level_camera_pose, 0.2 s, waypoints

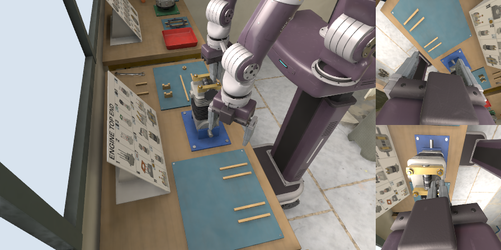R 87 517 691, 0 100 -1, 91 0 41, 8. L 104 505 419, 0 100 0, -83 0 56, 94. Base. Camera 787, -2 75 66, 100 2 0
R522629423500600499591500541008 L526626355500600500417500556094 B500500500

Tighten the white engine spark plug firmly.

R522629423501600499600499494000
